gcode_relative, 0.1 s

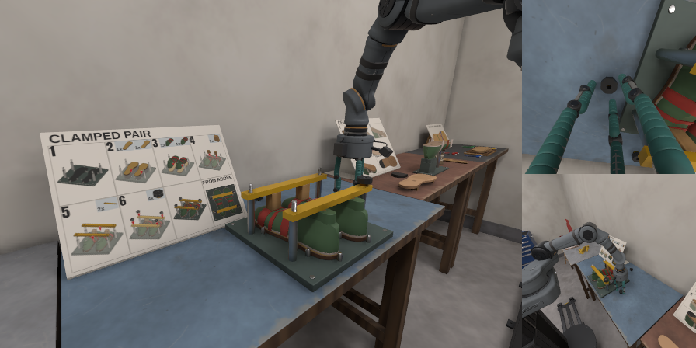R 534 -96 41, 0 0 -100, -82 58 0, 53. Base. Camera 147 557 311, 76 -60 -26, -62 -79 0

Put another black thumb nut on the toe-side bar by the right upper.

G91 G1 X0.3 Y0.0 Z-5.5
